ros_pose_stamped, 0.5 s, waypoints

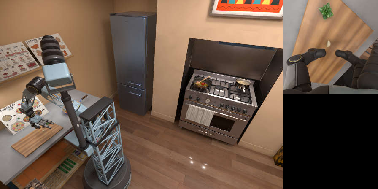R 628 223 72, -14 -8 -99, -86 -49 16, 26, tips 0 -26 158, 30 124 157, 0 23 160, -30 125 157. Base. Camera -881 619 1288, 41 -71 -57, -87 -50 0
pose: {position: {x: 0.6278, y: 0.2230, z: 0.0720}, orientation: {x: 0.863, y: -0.499, z: -0.039, w: 0.070}}
gripper: {position: 0.0261}
thumb: {thumb_x: 0.0000, thumb_y: -0.0259, thumb_z: 0.1576}
index: {index_x: 0.0303, index_y: 0.1244, index_z: 0.1571}
middle: {middle_x: 0.0000, middle_y: 0.0235, middle_z: 0.1599}
ring: {ring_x: -0.0303, ring_y: 0.1248, ring_z: 0.1568}
base: {forward: 0.0000, left: 0.0000, turn_left: 0.000}

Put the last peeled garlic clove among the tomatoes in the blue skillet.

pose: {position: {x: 0.6260, y: 0.2265, z: 0.0706}, orientation: {x: 0.853, y: -0.515, z: -0.041, w: 0.067}}
gripper: {position: 0.0256}
index: {index_x: 0.0303, index_y: 0.1243, index_z: 0.1570}
middle: {middle_x: 0.0000, middle_y: 0.0232, middle_z: 0.1597}
ring: {ring_x: -0.0303, ring_y: 0.1252, ring_z: 0.1570}
